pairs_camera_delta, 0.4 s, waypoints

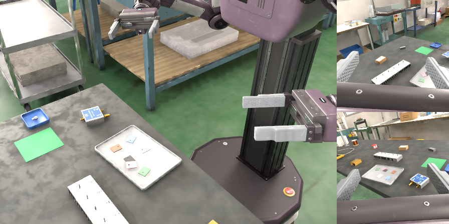R -107 -225 990, -19 66 -72, -97 -2 23, 110. L 146 7 574, -100 4 7, 4 -42 91, 110. Camera 617, 0 -79 -62

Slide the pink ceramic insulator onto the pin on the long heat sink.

R: position x=+0 y=+29 z=+23 rotation rx=-0.1 ry=+0.0 rz=+0.0 | L: position x=+0 y=+30 z=+23 rotation rx=-0.1 ry=+0.0 rz=+0.0
